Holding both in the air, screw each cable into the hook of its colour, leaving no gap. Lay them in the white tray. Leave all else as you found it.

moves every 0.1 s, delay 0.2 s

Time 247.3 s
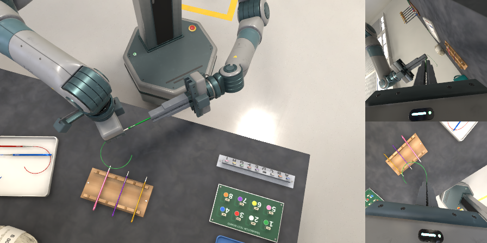C571 R457691311500600500453500588002e393628368 L479691323412500453525585453004e567711433

L500498501433499464500
L500498501433499464500e488504500
L500499501433500464500
L500499501432500464500
L500499501432500464500
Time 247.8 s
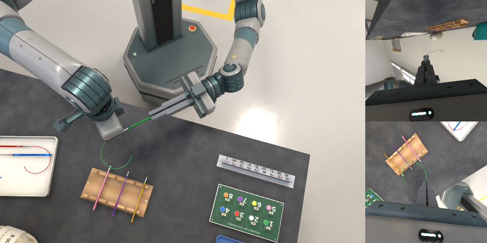C571 R457691311500600500453500588002e393628368 L479691323412500453547497412004e564713434

L500499501432499463500
L500498501432499463500
L500498501432499463500
L500498501432500464500
L500499501436500466500
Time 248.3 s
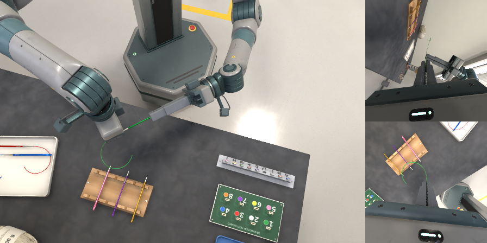C571 R457691311500600500453500588002e393628368 L479691323412500453522412458004e561714434

L500499501453499475500
hold
L501499502488499494500
hold
hold
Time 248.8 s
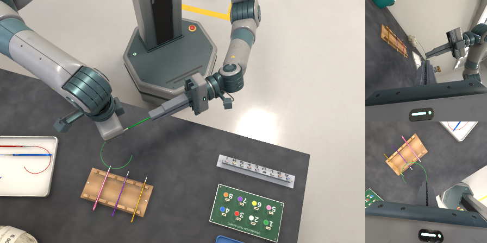C571 R457691311500600500453500588002e393627368 L479691323412500453488403523004e560714435

L500498501
L500498501503500502510
L500498501520500511509e496499498
L500498501540500521500
L500499502556500530500
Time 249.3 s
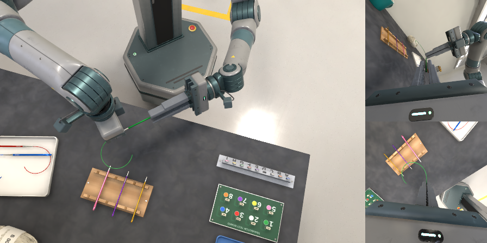C571 R457691311500600500453500588002e393627368 L479691323412500453488404523014e560714435

L501499502563500534500
L501499502566500536500
L501498502567500536500e501497498
L500498502567500536500
L500498502567500536500
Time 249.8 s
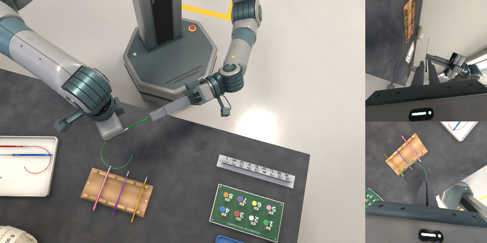C571 R457691311500600500453500588002e393628368 L479691323412500452527417451013e561714434

L500498502567500537500
L501498501567500537500
L501499501567500537500
L501499501567500536500
L501499502568500536500
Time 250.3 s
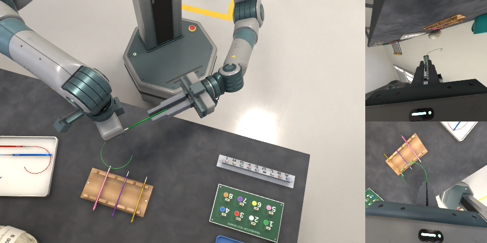C571 R457691311500600500453500588002e393628368 L479691323412500452547507412013e563713434

L500499502568500536500e504495498
L500498502567500537500
L500498502567500537500
L500498502567500536500
L501498501567500536500
